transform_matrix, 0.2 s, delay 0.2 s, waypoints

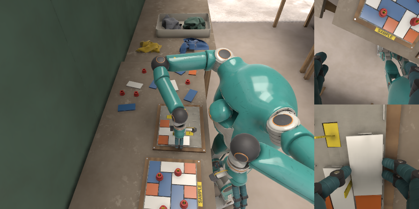R 343 -34 38, -6 -12 -99, 38 92 -13, 50, tips 0 -34 145, 12 33 146, -12 33 146. L 322 346 285, 0 0 -100, 0 -100 0, 126, tips 0 75 145, 12 -74 147, -12 -74 147. Base. Camera 598 570 995, -16 -67 -72, -96 29 -5
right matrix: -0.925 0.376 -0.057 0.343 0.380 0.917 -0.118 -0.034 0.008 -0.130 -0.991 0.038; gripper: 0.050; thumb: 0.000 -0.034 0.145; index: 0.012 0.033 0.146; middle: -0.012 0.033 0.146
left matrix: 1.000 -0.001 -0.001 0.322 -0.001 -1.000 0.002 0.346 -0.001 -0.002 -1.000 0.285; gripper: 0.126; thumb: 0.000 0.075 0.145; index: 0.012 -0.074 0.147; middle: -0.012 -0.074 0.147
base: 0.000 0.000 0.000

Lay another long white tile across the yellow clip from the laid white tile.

right matrix: -0.925 0.377 -0.042 0.342 0.380 0.917 -0.125 -0.033 -0.008 -0.131 -0.991 0.039; gripper: 0.052; thumb: 0.000 -0.036 0.145; index: 0.012 0.034 0.146; middle: -0.012 0.035 0.146
left matrix: 1.000 -0.001 -0.002 0.322 -0.001 -1.000 0.002 0.346 -0.002 -0.002 -1.000 0.285
base: -0.001 0.000 0.000
